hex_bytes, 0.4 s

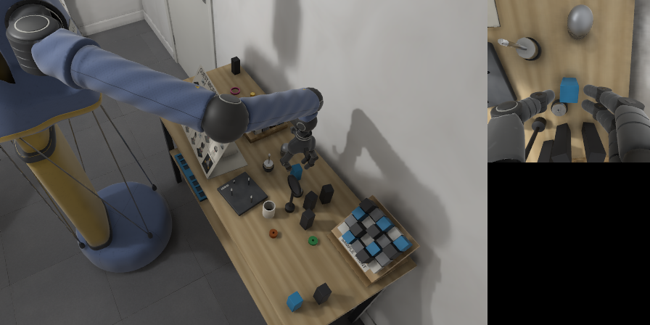R 223 1204 906, 0 100 0, 95 0 32, 50, tips 0 -37 177, 15 36 178, -15 35 178. Base. Camera 1296, 0 79 61, 100 0 0

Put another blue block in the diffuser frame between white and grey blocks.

8057FE88E800800800B2E8007E680880080A807800828807800800800
